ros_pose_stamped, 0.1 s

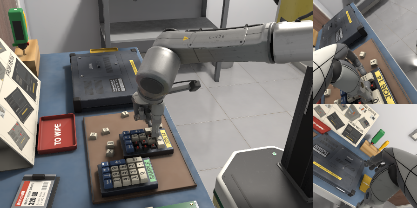R 562 -178 257, 0 0 -100, 100 0 0, 104, tips 9 -10 133, 25 112 135, 7 113 135, -11 113 131. L 663 261 32, -1 10 -99, -7 99 10, 6, tips 17 -35 123, 19 -66 123, 7 -49 67, -11 -46 60. Camera 826 956 569, -21 -82 -54, -97 23 2
right_pose: {position: {x: 0.5624, y: -0.1783, z: 0.2570}, orientation: {x: -0.707, y: -0.707, z: 0.001, w: 0.000}}
right_gripper: {position: 0.1037}
right_thumb: {thumb_x: 0.0088, thumb_y: -0.0099, thumb_z: 0.1331}
right_index: {index_x: 0.0249, index_y: 0.1122, index_z: 0.1349}
right_middle: {middle_x: 0.0065, middle_y: 0.1127, middle_z: 0.1353}
right_ring: {ring_x: -0.0114, ring_y: 0.1131, ring_z: 0.1313}
left_pose: {position: {x: 0.6627, y: 0.2605, z: 0.0318}, orientation: {x: 0.034, y: -0.998, z: -0.052, w: 0.001}}
left_gripper: {position: 0.0056}
left_thumb: {thumb_x: 0.0171, thumb_y: -0.0353, thumb_z: 0.1226}
left_index: {index_x: 0.0186, index_y: -0.0656, index_z: 0.1230}
left_middle: {middle_x: 0.0070, middle_y: -0.0487, middle_z: 0.0674}
left_ring: {ring_x: -0.0107, ring_y: -0.0463, ring_z: 0.0600}

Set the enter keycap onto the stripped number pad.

right_pose: {position: {x: 0.5623, y: -0.1781, z: 0.2571}, orientation: {x: -0.707, y: -0.707, z: 0.001, w: 0.001}}
left_pose: {position: {x: 0.6623, y: 0.2596, z: 0.0328}, orientation: {x: 0.034, y: -0.997, z: -0.066, w: 0.001}}
left_gripper: {position: 0.0073}
left_thumb: {thumb_x: 0.0172, thumb_y: -0.0346, thumb_z: 0.1226}
left_index: {index_x: 0.0186, index_y: -0.0676, index_z: 0.1230}
left_middle: {middle_x: 0.0071, middle_y: -0.0487, middle_z: 0.0673}
left_ring: {ring_x: -0.0107, ring_y: -0.0464, ring_z: 0.0599}
